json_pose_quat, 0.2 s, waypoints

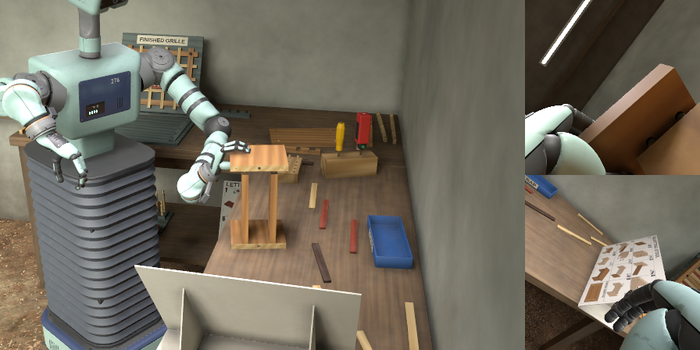R 523 -391 322, 0 0 -100, 97 26 0, 45, tips 13 10 104, 18 68 106, 4 68 105. L 588 117 252, 79 60 12, 9 9 -99, 13, tips 13 -25 104, 17 -51 105, 2 -51 105. Base. Camera 1644 -1025 893, -60 69 -41, 75 66 2
{"right": {"position": [0.523, -0.391, 0.322], "rotation": [0.000, -0.609, -0.793, -0.001], "gripper": 0.045, "thumb": [0.013, 0.010, 0.104], "index": [0.018, 0.068, 0.106], "middle": [0.004, 0.068, 0.105]}, "left": {"position": [0.588, 0.117, 0.252], "rotation": [0.674, -0.590, 0.300, -0.326], "gripper": 0.013, "thumb": [0.013, -0.025, 0.104], "index": [0.017, -0.051, 0.105], "middle": [0.002, -0.051, 0.105]}, "base": [0.000, 0.000, 0.000]}

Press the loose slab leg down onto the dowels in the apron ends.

{"right": {"position": [0.523, -0.392, 0.322], "rotation": [0.001, -0.609, -0.793, -0.001], "gripper": 0.044}, "left": {"position": [0.589, 0.117, 0.252], "rotation": [0.675, -0.590, 0.299, -0.327], "gripper": 0.000, "thumb": [0.015, -0.041, 0.100], "index": [0.018, -0.042, 0.102], "middle": [0.003, -0.046, 0.102]}}
